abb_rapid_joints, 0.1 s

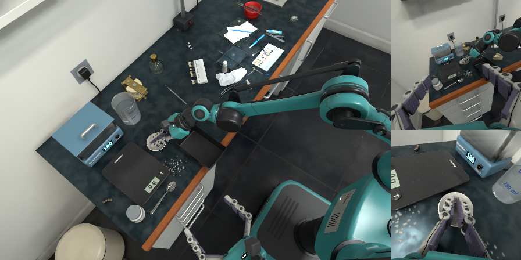R joints -20 67 126 31 48 138, 806 206 28, 49 59 -64, 77 -64 0, 8. L joints 47 2 148 71 62 96, 466 329 249, 93 -24 -29, -26 -96 -5, 116. Torso joints 82. Camera 415 401 887, 30 -34 -89, -80 -60 -4
T_ROB_R: MoveAbsJ [-19.8,66.7,126.4,31.1,48.2,137.6], vmax, fine, tool0;
T_ROB_R: g_MoveTo 7.5;
T_ROB_L: MoveAbsJ [46.9,2.5,148.3,71.4,62.5,95.9], vmax, fine, tool0;
T_ROB_L: g_MoveTo 116.0;
Set_torso [81.6];

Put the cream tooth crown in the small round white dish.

T_ROB_R: MoveAbsJ [-19.8,66.8,126.2,31.0,48.3,137.6], vmax, fine, tool0;
T_ROB_R: g_MoveTo 14.6;
